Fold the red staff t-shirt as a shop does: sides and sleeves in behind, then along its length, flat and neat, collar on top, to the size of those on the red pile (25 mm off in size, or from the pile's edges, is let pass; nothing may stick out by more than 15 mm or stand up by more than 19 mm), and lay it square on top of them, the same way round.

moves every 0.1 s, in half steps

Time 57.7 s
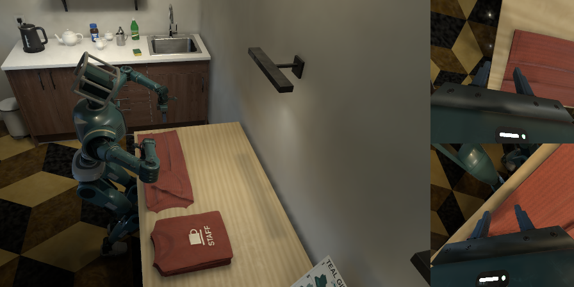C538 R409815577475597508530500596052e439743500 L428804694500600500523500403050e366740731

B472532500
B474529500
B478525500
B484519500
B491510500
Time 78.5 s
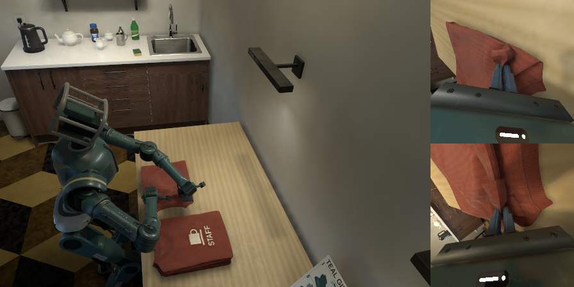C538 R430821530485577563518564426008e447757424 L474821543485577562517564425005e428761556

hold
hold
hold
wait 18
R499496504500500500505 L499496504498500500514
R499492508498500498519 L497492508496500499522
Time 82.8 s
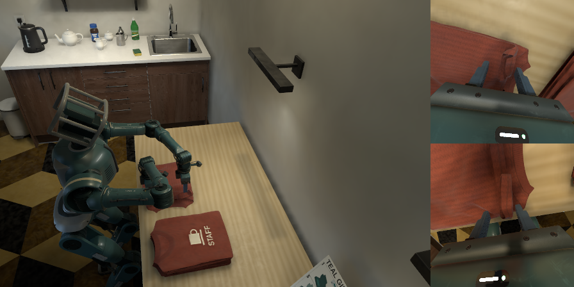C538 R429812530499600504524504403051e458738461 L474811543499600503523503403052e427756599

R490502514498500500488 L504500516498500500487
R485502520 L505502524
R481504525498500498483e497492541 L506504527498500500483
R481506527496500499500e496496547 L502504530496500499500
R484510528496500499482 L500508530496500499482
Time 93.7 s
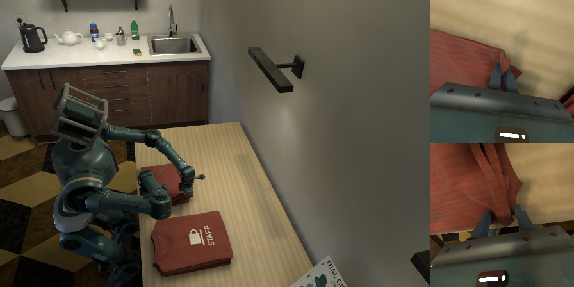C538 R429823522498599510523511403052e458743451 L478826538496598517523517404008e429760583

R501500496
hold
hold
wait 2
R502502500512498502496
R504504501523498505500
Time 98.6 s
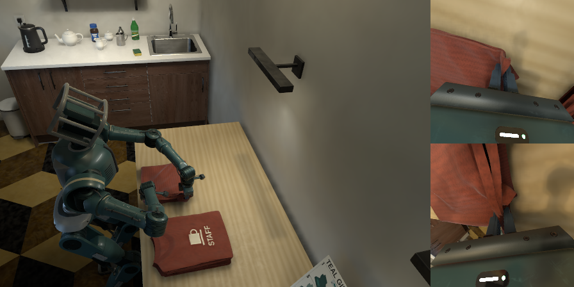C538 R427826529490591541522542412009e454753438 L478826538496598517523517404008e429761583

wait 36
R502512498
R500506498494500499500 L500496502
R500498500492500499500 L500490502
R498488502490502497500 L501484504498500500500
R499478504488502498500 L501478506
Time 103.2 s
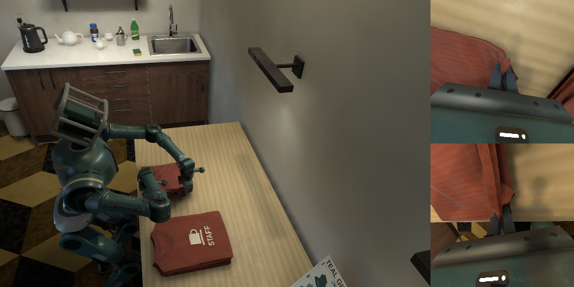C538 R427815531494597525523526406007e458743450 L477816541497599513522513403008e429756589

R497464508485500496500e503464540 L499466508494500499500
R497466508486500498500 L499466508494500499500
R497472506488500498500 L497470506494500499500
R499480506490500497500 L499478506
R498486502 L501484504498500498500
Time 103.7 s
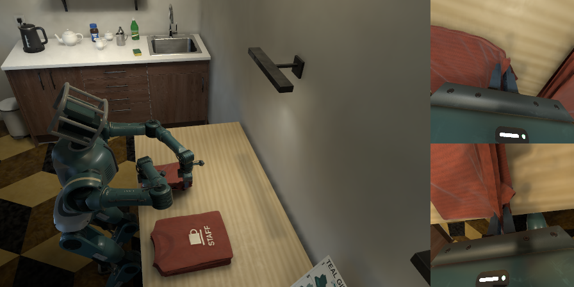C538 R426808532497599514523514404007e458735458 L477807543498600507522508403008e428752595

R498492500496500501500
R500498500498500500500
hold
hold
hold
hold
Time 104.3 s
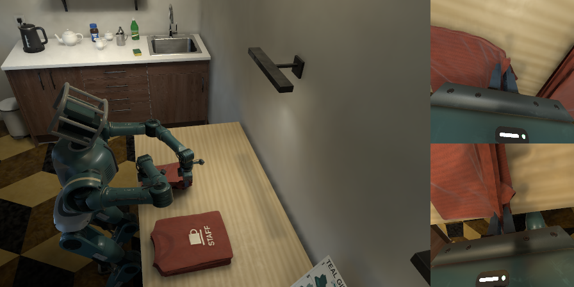C538 R426807533497599512523512404007e458734459 L477807543498600507522507403008e428752595

R499488504498500498500 L499490504498498498500
R497476508494500499500 L497478506496498499500
R494464513492500499500 L498464512492500499500
R494458515490500497500 L498458514492500499500
R494452517488500498500 L498452516492500497500
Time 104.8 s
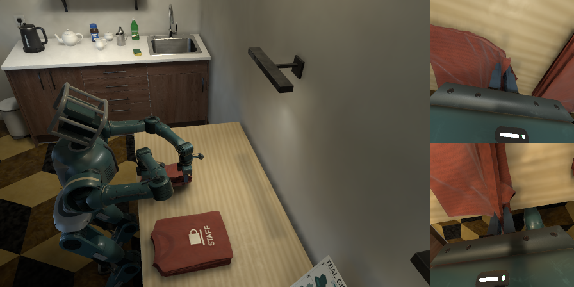C538 R426799535499600506524506403007e457730465 L476799545499600502523502403008e427750600

R494450517486500498500 L496448519490500497500
R494448517485500496500 L494446519490500497500
R494446519487500496500 L494446519490500497500
R494446517488500498500 L496448519490500497500
R496446515486500498500 L496448519490500497500
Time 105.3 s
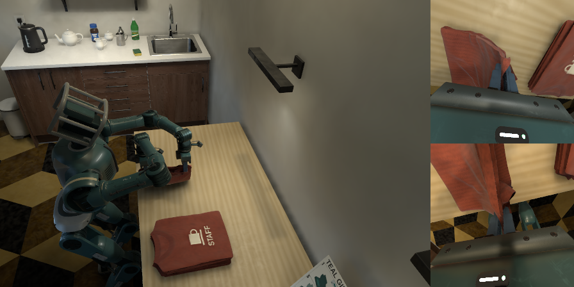C538 R425787540502600495524494403007e454721475 L475786550501600493523493403008e424745608

R494446517486498498500 L496448519490498497500
R494446517487498496500 L496446519488498498500
R494446517487498496500 L496446519488498498500
R494446515488498498500 L496446519487498496500
R494446515488498498500 L496446519487496496500
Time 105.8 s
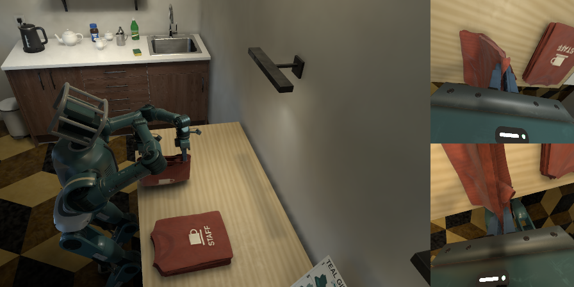C538 R423771544505598482525481405007e449713484 L474771555505598481524481405007e420741614

R494446515488498498500 L498446518488496498500
R494446515487496496500e464458529 L498446518488498498500
R496446513487496496500e455446526 L496446519487498496500
R497446510485496496500e451446525 L495448521485496496500
R499448508485496496500e451452523 L497448523485494494500
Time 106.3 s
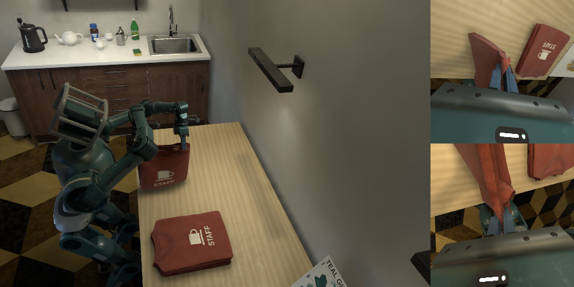C538 R423757548509595470527469409007e439702491 L473757560508595470526469409007e417737619

R504460501487490496500e457458514 L499458522487488496500
R507466495489482495500e464462503 L500468518491482495500
R511472490491480495500e469466496 L502474518493480495500
R513476488493478495500e470466490 L503476520493478495500
R516478484494478497500e474468483 L503478520494478497500
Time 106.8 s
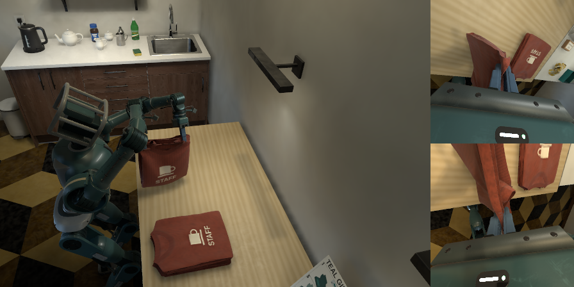C538 R425749546518592465540461417007e430692492 L473749565518592465539460417007e413736624

R519478479494478497500e473468481 L502478518494478497500
R521478477493480495500e475470479 L502480518494480497500
R521480477493480495500e477472479 L500480518491480495500
R521482477491478495500e487482478 L502484516491478495500
R525484476491478495500e495488476 L504486512493478495500
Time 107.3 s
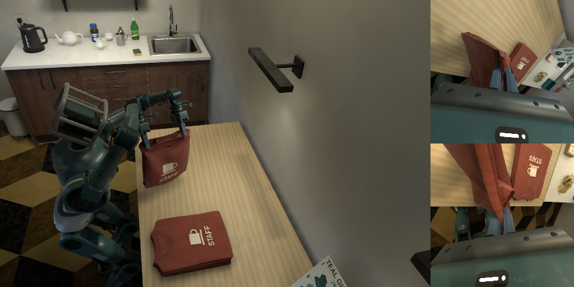C538 R431744540528589464553454429007e424685487 L474744570528589463552454429007e408735629

R525486476493480495500e491486477 L503486510494478497500
R523486479494480497500e485480476 L503486508494478497500
R524488481494478497500e489484475 L501488506495478497500
R526490480495478495500e500492472 L503490506497478494500
R528490480497478494500 L503492504497478494500
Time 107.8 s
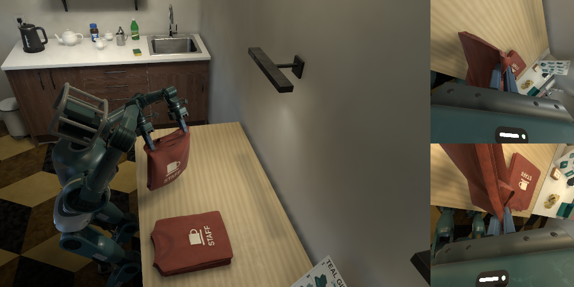C538 R438741535539586466564449442007e422682480 L474741571538586466563449442007e406734631

R530490482497478494500 L503490504497478496500
R530490482497478494500 L501490504497478496500
R532490482497478496500 L501492504497478494500
R534492481497478496500 L501492504497478494500
R536492481497478494500 L500492502497478496500
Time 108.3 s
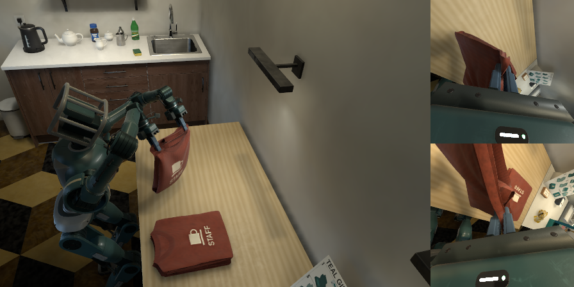C538 R446739530548584473572445457007e425682471 L475738572548583472571445457007e404733633

R538492481497478494500 L500492502497478496500
R538492481497478494500 L500494502497478496500
R538494483497478494500 L503494504497478494500
R538494485497478494500 L503494504497478494500
R538494485495478497500 L501494504497478496500
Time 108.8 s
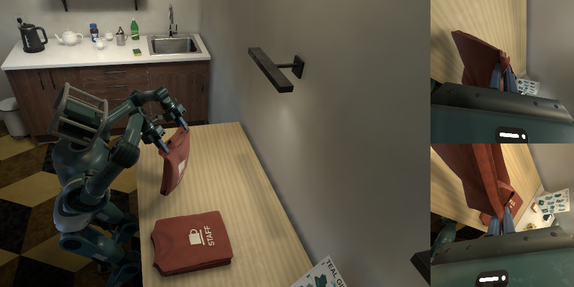C538 R456737525557581482576441474007e429684461 L475737573556581481576441473007e403731633

R538494485495478497500 L501496504497478496500
R539496487497480494500 L500496502497478496500
R539496487499480494500 L500496502497478494500
R539496489499478494500 L502496502499476494500
R539496491499478494500 L502496502501478494500
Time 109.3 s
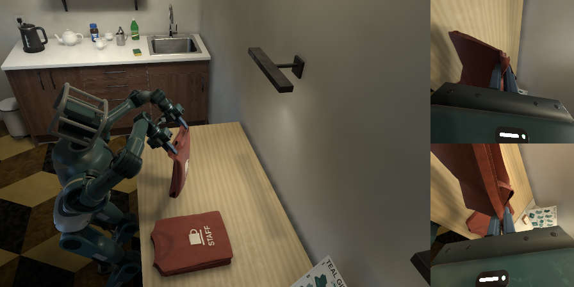C538 R466736522562578492577437490007e432687452 L475736574562578492577437489007e403730632

R541496492499478492500 L504496499501478494500
R541496492499478492500 L504498497499478494500
R541496492499478494500 L504498497499478494500
R544496494501478494500 L504496497499478494500
R544496494501478494500 L505496493501478494500
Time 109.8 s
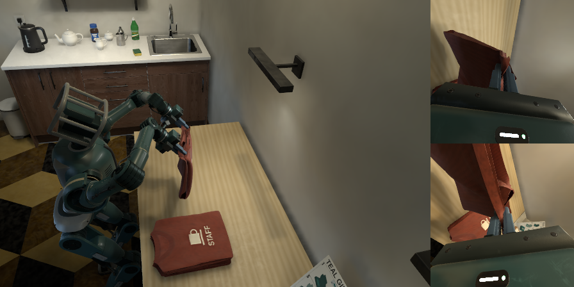C538 R477735521567574506574433505007e435693443 L476735573567574504574433504007e405727630

R544498496499480494500 L505498493501478494500
R542498496499480494500 L503498494501480494500
R538498499499482494500 L501498496499482496500
R528498498499486494500 L501498496499486496500
R520498499499492496500 L502500498500490498500
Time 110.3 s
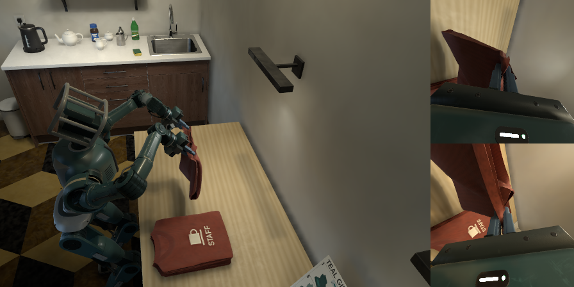C538 R487735520569571516569429516006e437698437 L477735571569571515569430515007e409725625

R510498499500496498500
hold
hold
hold
hold
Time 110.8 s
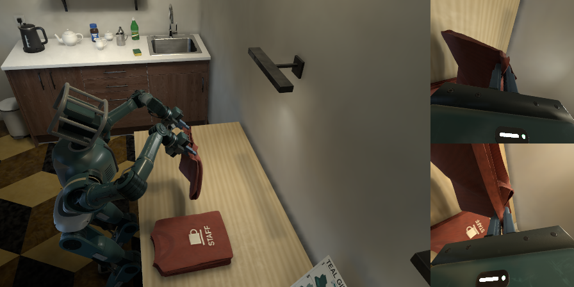C538 R488735520569571517569429517006e437699437 L477735571569571515569430516007e409724625

hold
hold
hold
hold
hold
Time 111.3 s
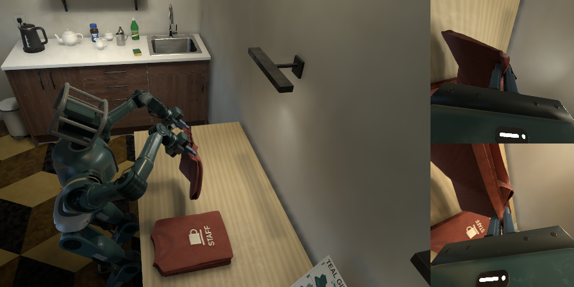C538 R487735520569571517569429517006e437699437 L477735571568571515569430516007e409724625

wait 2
B500499500
B499497500
B497493500
B495489500
L500498498 B494486500
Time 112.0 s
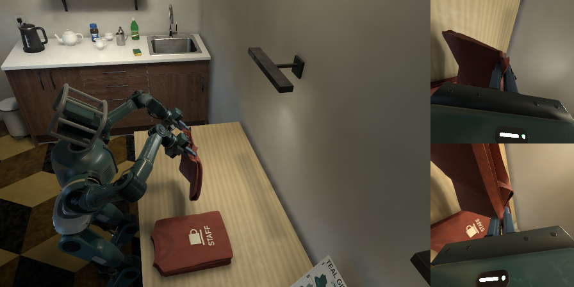C538 R487735517569571517569429517006e437699434 L477735569568571515569430516007e409724622

B493482500
B491479500
B489475500
B488472500
B487469501
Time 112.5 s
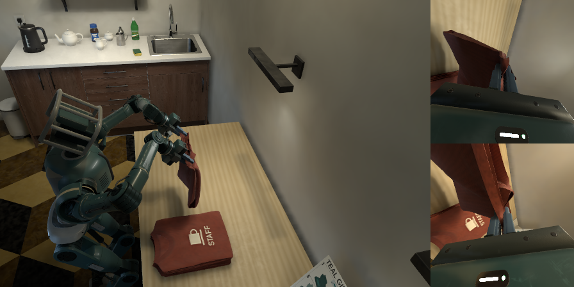C538 R485735505569571517569429517006e435699422 L475735556569571515569430516007e407724609

B486467501
B485465500
B485464500
B484462500
B484461501
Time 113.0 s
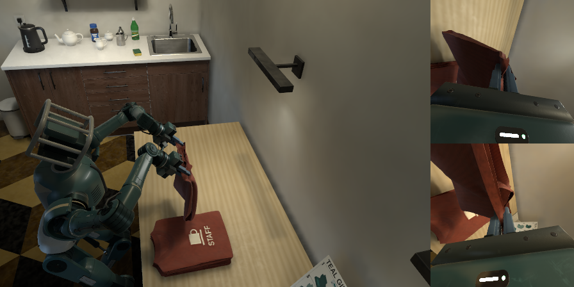C538 R482735485569571517569429517006e432699402 L472735536568571515569430516007e403724590

B483460501
B483460500
B483460500
B484461500
B484462501
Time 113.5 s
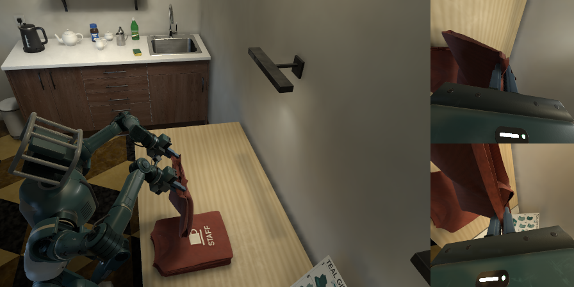C538 R478735463569571517569429517006e429699379 L468735514568571516569430516007e400724567

B485464500
B485465500
B486467500
B487469501
B488472501
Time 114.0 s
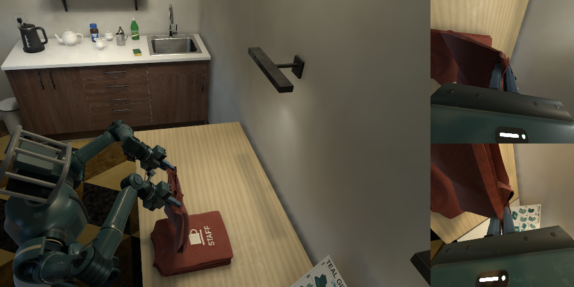C538 R475735444569571517569429517006e426699360 L465735494568571516569430516007e397724548

B490475500
B491478500
B492482500
B494485500
B496489500
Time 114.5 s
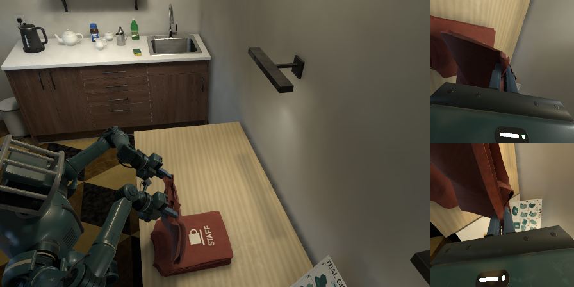C538 R474735433569571517569429517006e424699349 L463735484568571516569430516007e395724536

B497493500
hold
hold
hold
hold
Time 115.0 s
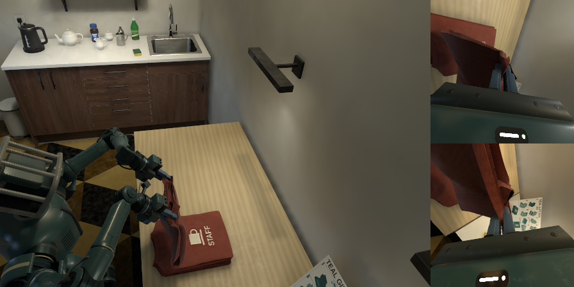C538 R473735430569571517569429517006e424699347 L463735481568571516569430516007e394724535

hold
hold
hold
R500500500 L500500500
hold
hold
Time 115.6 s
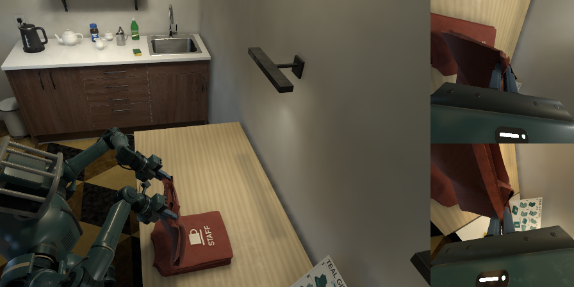C538 R473735430569571517569429517006e424699347 L463735481568571516569430516007e394724534

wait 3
R508500501 L506500503
R517500504500500498500 L515500506500500498500
R525500509 L525500509
R532498510501500496500 L530498510501500496500
R536498509 L532498510
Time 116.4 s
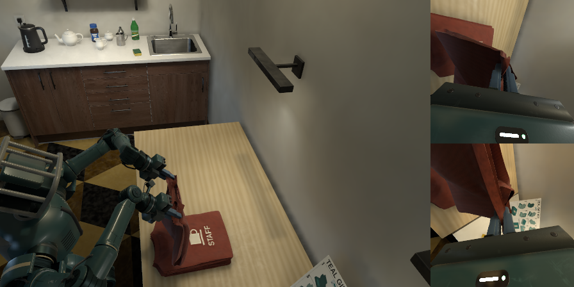C538 R478735432570570517568428517006e425700349 L467735482569570516568429516007e395725534

R538500511499500496500 L534500512501500496500
R540500513499500496500 L536500513501500496500
R540500513501500496500 L538500513
R540500511501500496500 L538498511501498496500
R538498511501500494500 L536498511501498494500
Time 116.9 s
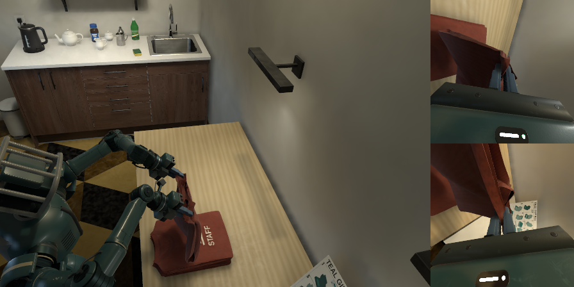C538 R487735435571568518566427516006e428702353 L476735485571568516567427515007e397726532

R538500511 L536498511
R538500511501500496500 L538500513499500496500
R540500511501500496500 L538500513501500496500
R540500511499500494500 L536498511501500494500
R538500513499500494500 L536498511
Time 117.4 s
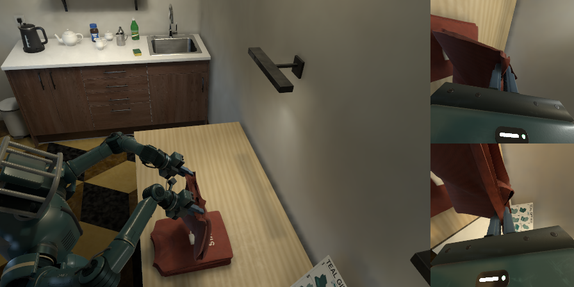C538 R499735438574565518563424515006e431704358 L487734488574565517563424515007e399727530

R538502511501500496500e507504519 L538500513501500496500
R540502511501500496500 L538500513501500496500
R540500511501500496500 L538498511501500496500
R538500513501500494500 L538498513501500494500
R538500513 L538498513
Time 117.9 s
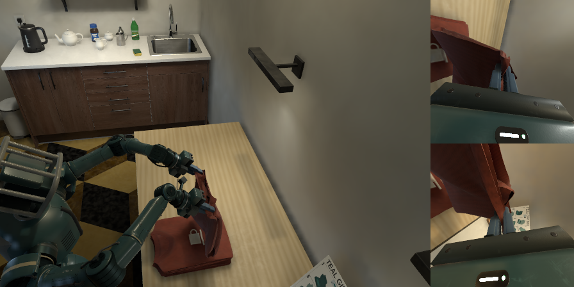C538 R509736441576562518560421514006e434706364 L497734491576562517561422514007e402728527

R538502511501500496500 L538500511501498494500
R538502511501500494500 L538498511
R540502511 L538500511501500494500
R540502513499500494500 L538500513
R538502513501500494500 L538502513501500496500
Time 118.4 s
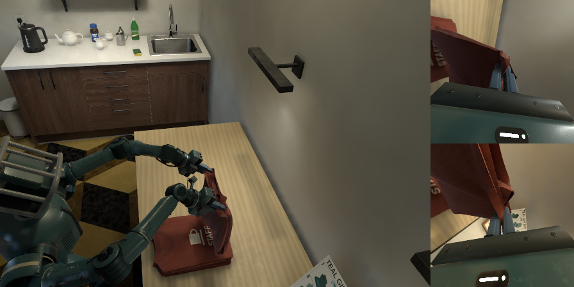C538 R520736445579559519557419514006e436710371 L507734495579559518558419513007e405729522

R538502511 L540502513501500494500
R538504509501500496500 L540504513
R538504513501500494500 L538504513501500494500
R538506513501500494500 L538504511501498494500
R538508511501500494500 L538506511501498494500
